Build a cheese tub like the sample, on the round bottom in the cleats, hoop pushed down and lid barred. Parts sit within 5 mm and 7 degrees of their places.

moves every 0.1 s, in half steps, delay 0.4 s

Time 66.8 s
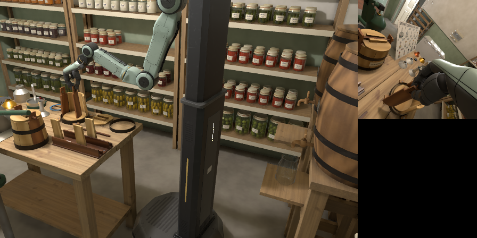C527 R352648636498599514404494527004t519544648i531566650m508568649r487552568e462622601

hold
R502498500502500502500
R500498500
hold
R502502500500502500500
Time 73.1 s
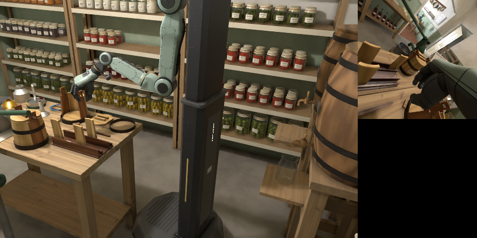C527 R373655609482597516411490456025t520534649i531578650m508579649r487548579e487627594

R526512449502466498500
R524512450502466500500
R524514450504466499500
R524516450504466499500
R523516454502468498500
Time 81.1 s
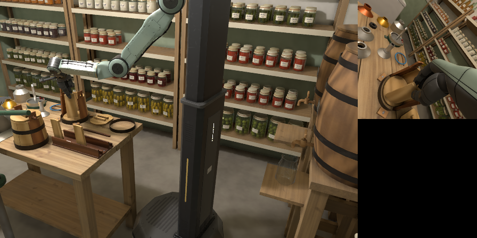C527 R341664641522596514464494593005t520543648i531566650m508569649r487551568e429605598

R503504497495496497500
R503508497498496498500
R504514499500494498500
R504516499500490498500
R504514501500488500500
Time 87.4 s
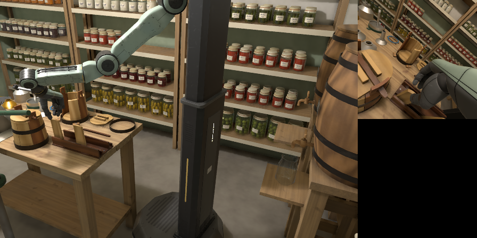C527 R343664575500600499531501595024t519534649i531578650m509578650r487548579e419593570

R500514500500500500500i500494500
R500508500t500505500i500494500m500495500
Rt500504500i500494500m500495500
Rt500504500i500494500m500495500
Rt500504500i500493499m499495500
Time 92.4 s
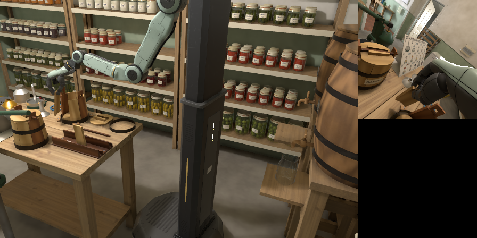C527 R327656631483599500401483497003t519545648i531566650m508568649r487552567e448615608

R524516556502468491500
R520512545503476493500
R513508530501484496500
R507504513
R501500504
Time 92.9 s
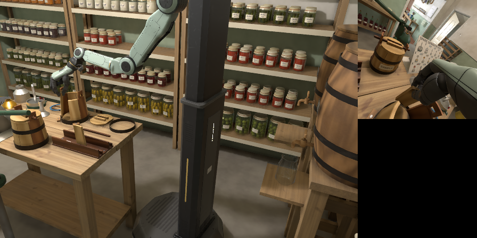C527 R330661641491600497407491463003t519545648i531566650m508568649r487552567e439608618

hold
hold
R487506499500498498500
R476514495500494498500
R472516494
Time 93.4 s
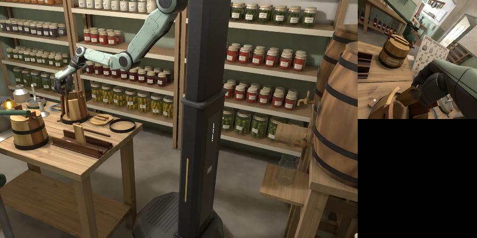C527 R333663647494600497411493454003t519545648i531566650m508568649r487552567e436603625

R478516494500496500500
R485510495498498502500
R487502497499502504500
R491502498499504504500
R491504498499506504500
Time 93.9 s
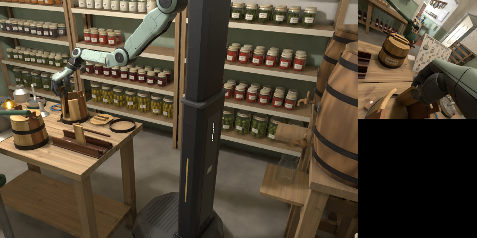C527 R328666646495600497413494451003t519545648i531566650m508568649r487552567e431599626

R494510499500508502500
R494512501500510502500
R497514503500512502500
R497516505502514502500
R499514504502510500500
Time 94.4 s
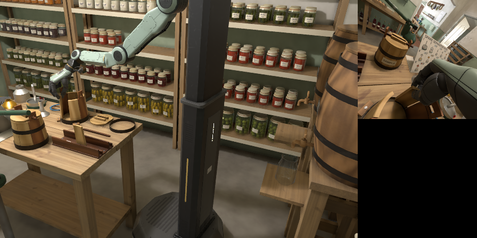C527 R325667645492600496412491454003t519545648i531566650m508568649r487552567e428597627

R498510502
hold
hold
hold
R502500500t502512496i498492497m500494497
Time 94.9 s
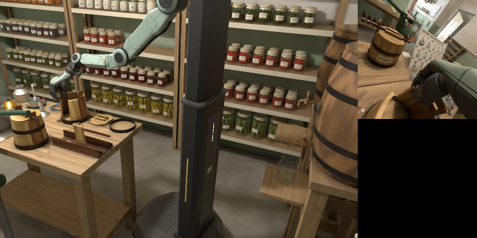C527 R324671646492600497408492463003t519545648i531566650m508568650r487552567e430598625

Rt501504499i499497499m500498499
Rt500499500i500501500m500501500
hold
Ri500501500m500501500
Rt500499500i500501500m500501500
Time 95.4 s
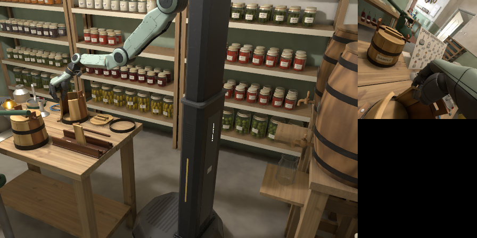C527 R324672646492600498408491463003t519544648i531566650m508568650r487552567e429598625

Rt500497500i500503500m500503500
Rt501494500i500507500m500505500r500498504
Rt501496500i500506500m500504500r500498506
Rm500502500r500499506
Rr500499507
Rr500499506
Rr500498505
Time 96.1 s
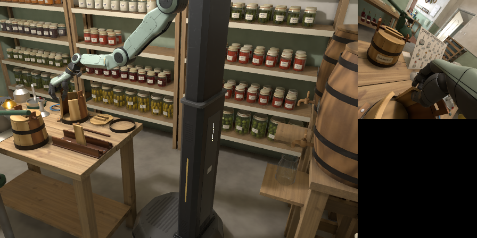C527 R324672646492600498408491463015t519539648i531573650m508573650r487551569e429598625

hold
hold
Rr500500501
R500496500t500497500i500503500m500503500
R500486500t500496500m500504500
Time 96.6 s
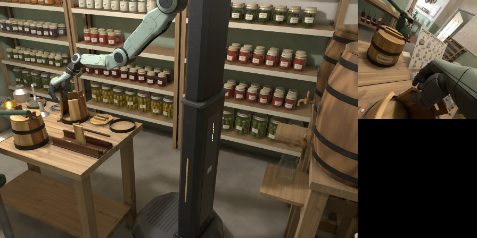C527 R324672646492600498408491463018t519538648i531575650m508574650r487549579e430598625

R502474498
R505462493500498498500
R513458477498494498500
R525462454496488499500
R535470433493484497500
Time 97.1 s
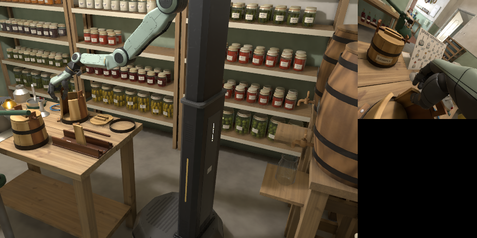C527 R324670646492600498408491463023t519535648i531577650m508578650r487548580e430599625

R543480421493482495500
R550488418492480493500
R553494415492478493500
R555496415491478494500
R557496414490478492500
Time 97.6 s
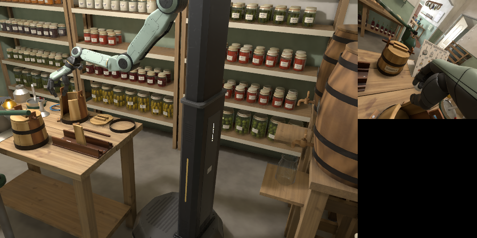C527 R330660635493600494411491454025t519534648i531578650m508578650r487548580e435605620

R557496414490478492500
R555496413490478490500
R555496413492478490500
R555496413491478488500
R555498413491478488500
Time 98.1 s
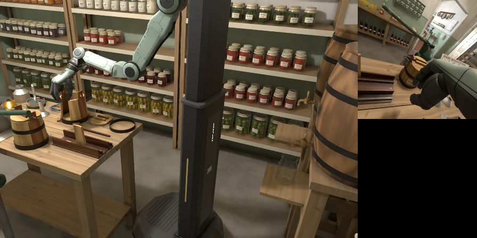C527 R345657611501599487422492438025t519534648i531578650m508578650r487548580e445613612

R551498413491478488500
R551502413491476486500
R549506414490476484500
R548516416490478484500
R546526421490480484500
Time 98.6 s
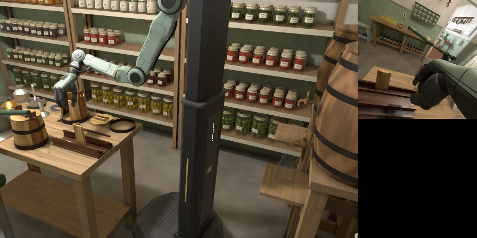C527 R361656587513597481435494424025t519534648i531578650m508578650r487548580e451618604

R541528434493482485500
R529524453494486489500
R517514472496492493500
R506506491
R502502500
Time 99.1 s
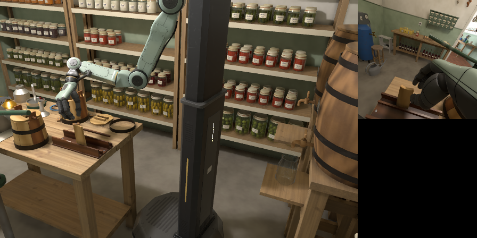C527 R375660565531593479451496413025t519534648i531578650m508578650r487548580e453619597

hold
hold
R500508500498502500500
R500520500
R500532500
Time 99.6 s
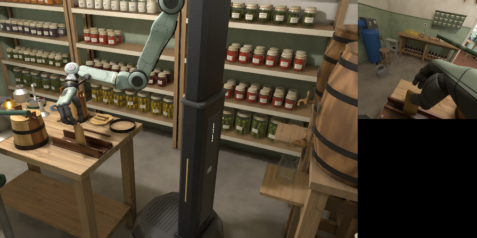C527 R379663559536591479456497410025t519534648i531578650m508578650r487548580e452619595

R500536500t500502500i500497500m500498500
R500530500t500505500i500494500m500495500
R500520500i500493499m500495500
R498510500t500504500i500493499m500495500
Rt500504500i500494500m500495500
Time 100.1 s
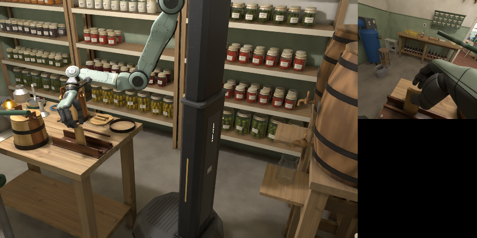C527 R379668559536590478455496411025t519534648i531578650m508578650r487548580e453619595

Rt500504500m500495500
Rt500504500i500495500m500495500
Rt500499500i500499500m500495500
Rt500504499i499497499m500498499
Rt501512496i498495497m500497497r500500497
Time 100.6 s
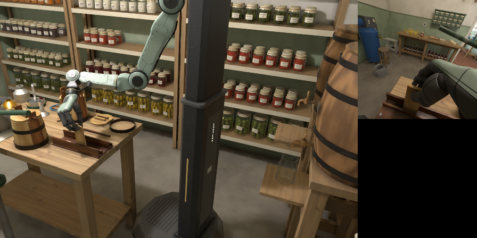C527 R378672559536591478455496411010t519540649i531568650m508571650r487548580e453619595

Rt502519494i498492497m500495496r500500496
Rt502519494i498491497m499493497
Rt502517495m499493497r500500496
hold
Rr500500497
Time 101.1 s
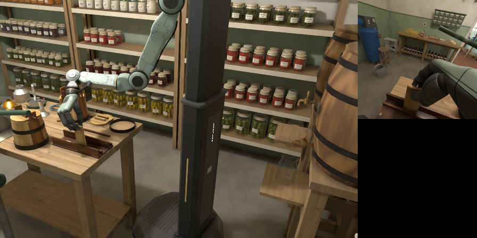C527 R378672559536591478455496411006t519541648i531566650m508568649r487548578e453619595

R500492500r500501497
R500482500
R500462502r500501497
R500446502498502500500
R496446509498510500500r500501497
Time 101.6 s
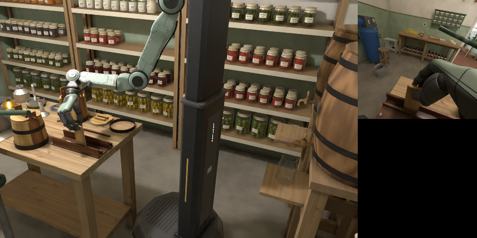C527 R379672559536591478455496411005t519542648i530566650m508568650r487548573e453619595

R491458516500520500500
R489476523500528502500
R485490528500534502500r499501499
R484496530500538502500
R484498530500538502500
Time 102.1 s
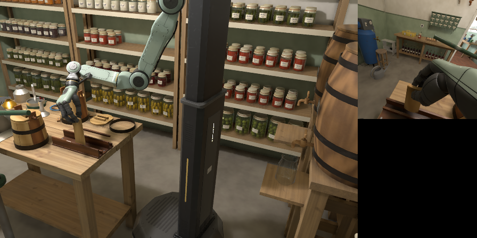C527 R378660561534591475450495413005t519542648i530566650m508568649r487550568e454619596

R484498530500538502500
R484498530500538502500
R484498530501538504500
R484498530501536504500
R485498528500538502500
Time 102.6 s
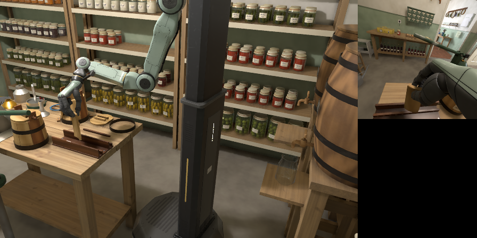C527 R373658568523591466424495435005t519542648i530566650m508568649r486551567e463622597

R483496528500538502500
R484498530502538502500
R484498530502538502500
R483498528500536502500
R483498528500536502500
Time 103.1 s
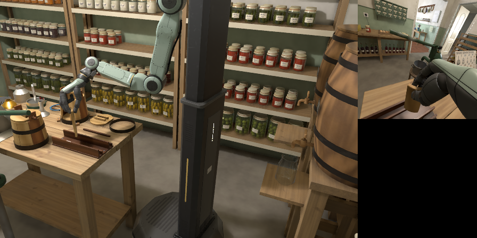C527 R368657576507592460406493466005t519542648i530566650m508568649r486551567e472625596

R483500528500538502500
R483500526500538502500
R483500526500536502500
R483500528500536502500
R483498528500538502500
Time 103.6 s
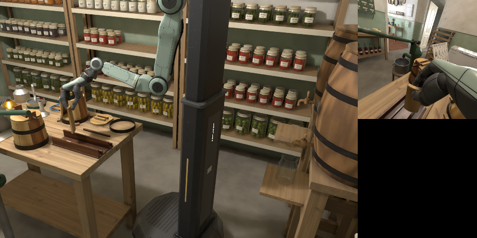C527 R362656584492592461400492501005t519542648i530566650m508568649r486551567e479626595

R483498528500538500500
R483500528500538500500
R482502528500538502500
R481502527500536502500
R481502527500536500500
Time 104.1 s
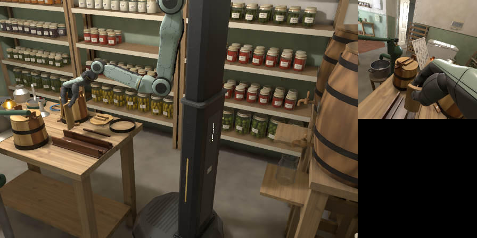C527 R357656592477591466407491536005t519542648i530566650m508568649r486551567e483627594

R482504528500538500500
R482504528500538500500
R481504527500536500500
R481504527500536500500
R482506528500538500500
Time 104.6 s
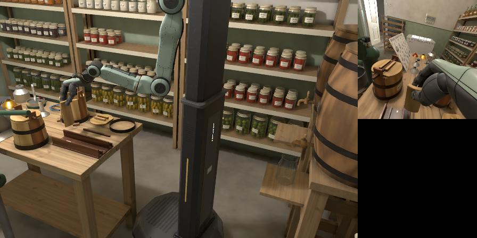C527 R351657601466591475426491566005t519542648i530566650m508568649r486551567e480626593

R482504528500538500500
R481506527498536500500
R482506528498536500500
R480506529500536500500
R479506527500538498500
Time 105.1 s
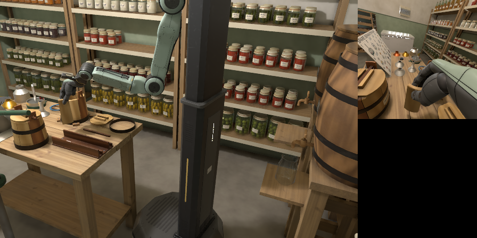C527 R346658609459591488454491588005t519542648i530566650m508568649r486551567e472625592

R479506527498538498500
R479506527498536500500
R482506528500536500500
R482506528500536500500
R480506529498536500500
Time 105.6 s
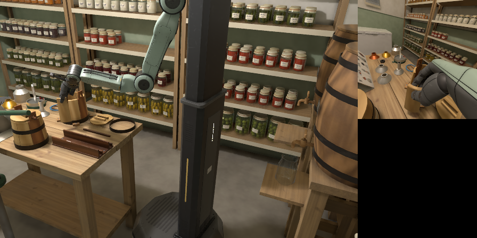C527 R340660618457590501488493599005t519542648i530566650m508568649r486551567e459622591

R478506529498536500500
R477506527498536498500
R481506525498534498500
R486504519498526500500
R492502512500516500500
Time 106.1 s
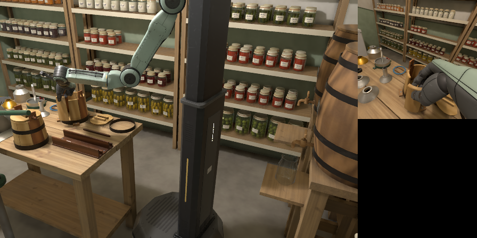C527 R334662626459590514522494597005t519542648i530566650m508568649r486551567e443614590

R497498507
R500498502
hold
hold
R505506513500502502500
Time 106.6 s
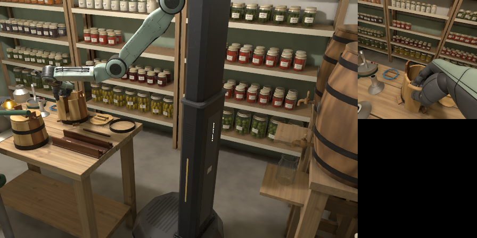C527 R330663632464590523545495589005t519542648i530566650m508568649r486551567e427603591

R512510526501506504500
R515512532
R515510530500504502500
R510510520
R504508511
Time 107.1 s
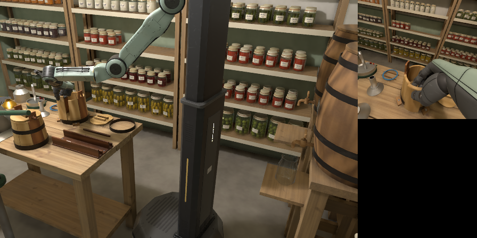C527 R331664634463590524546495589005t519542648i530566650m508568649r486551567e427603591

R500508502498500500500
R500506498497500503500
R499504496495500503500
R499504494494500501500
R499508496
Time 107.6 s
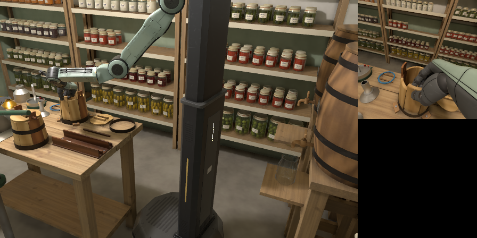C527 R334667639463590524548496588005t519542648i530566650m508568649r486551567e428604594

R499512496
R500516498
R500516498502500500500
R500512500
R500510500502500500500t502517494m500494498
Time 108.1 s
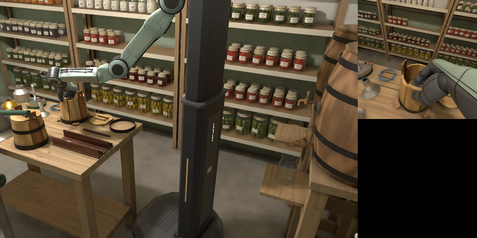C527 R334669638462590521548500588005t519542648i530566650m508568649r486551567e429605594

hold
hold
hold
hold
Rt501508497i499496498m500497498
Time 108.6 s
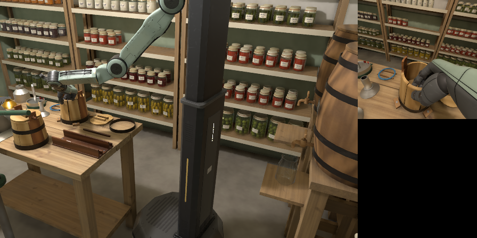C527 R333672638462590523548498588005t519542648i530566650m508568650r486551567e427603594

Rt500499500i500499500m500499500
Ri500501500m500501500
hold
Rt500500499i500501500m500501500
Rt500499500i500501500m500502500
Rt500496500i500505500m500506500r500500501
Rt500495501i500507500m500505500r500498506
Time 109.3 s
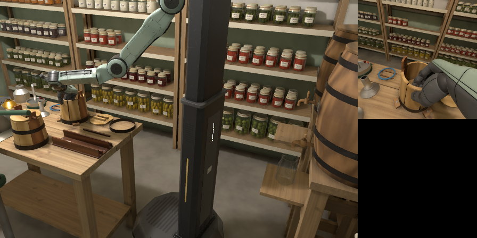C527 R333673638462590523548498588008t519540649i531567650m509569650r486551567e427603594

Rt501497501r501497508
Rt501500500i500502500r501497508
Rt500502500r501499506
Rt500502500r500500504
Rt500501500
hold
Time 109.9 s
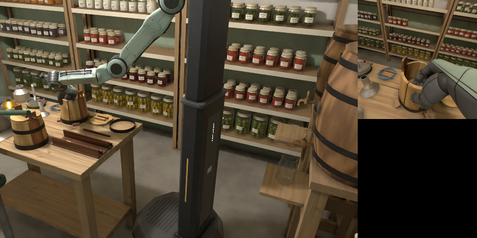C527 R333673638462590523548498588019t519536649i531574650m509575650r486549573e427603594

Rr500500501
R500494500t500497500i500503500m500502500
R500486500t500496500i500504500m500504500
R502472500
R504456499
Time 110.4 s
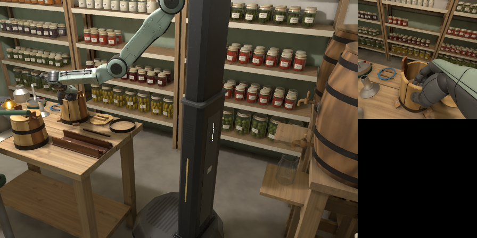C527 R333673638462590523548498588017t519538649i530574650m509575650r487548579e427603594

R511444502500498498500t500498500i500502500
R524434507501496496500t500495500i500505500m500504500
R545436509501494494500t500492500i500508500m500508500
R561444507500492490500t500490500i500510500m500510500
R575462506497490488500t500489500i500511500m500511500
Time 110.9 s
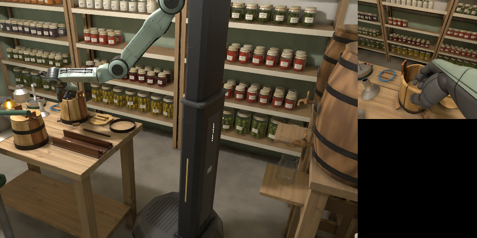C527 R334667638462590522548498588025t519534649i531578650m509579650r487548580e429605594

R586486502497490488500t500489500i500511500m500511500
R596512498497492488500t500489500i500511500m500511500
R595532494497494488500t500489500i500511500m500511500
R592544493496494489500t500489500i500511500m500511500
R588550491496494491500t500489500i500510500m499511500
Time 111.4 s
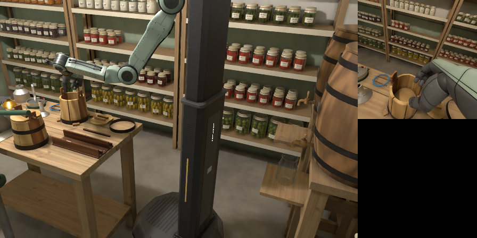C527 R347651639467592519542496591047t519523649i531589650m509589650r487548580e442614595

R584552490496494491500t500489500i500510500m499511500
R579554489496494489500t501489500i500510500m500510500
R578554490494496489500t501489500i500511500m500510500
R577556488494496489500t500489499m500511500
R579556487494494489500t500492499i500506499
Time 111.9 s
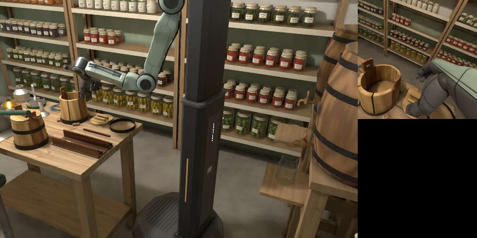C527 R373660638475596514535496594082t519506649i531607651m508607650r487548580e465623594

R581556487493494487500i500504499
R581556487493494487500
R577556488493494487500
R569550487496494489500
R551536491496496491500
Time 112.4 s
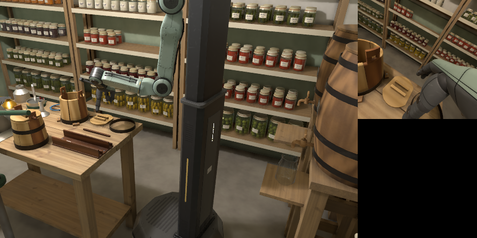C527 R395675634484598507529498596115t519489648i531622650m508624650r487548580e485627593

R529520494
R512508497
hold
hold
Ri500502499m500501499
